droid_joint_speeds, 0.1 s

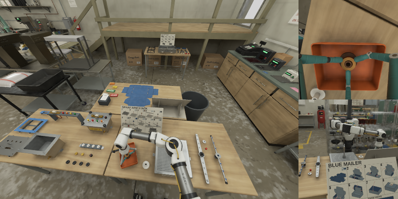R joints 99 -9 -99 74 -86 81 -92, 449 244 0, 0 0 -100, 99 -10 0, 37, tips 0 -24 167, 22 13 167, -22 12 167. Torso joints 253. Base. Camera 171 9 982, 72 9 -69, 13 -99 0

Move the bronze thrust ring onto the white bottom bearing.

[0.13, 0.01, 0.11, 0.02, 0.10, 0.12, 0.00, 0.87, 0.000, 0.000, 0.000, 0.000, 0.000, 0.000, 0.000, 0.000, 0.000, 0.000, 0.000, 0.000, 0.00]
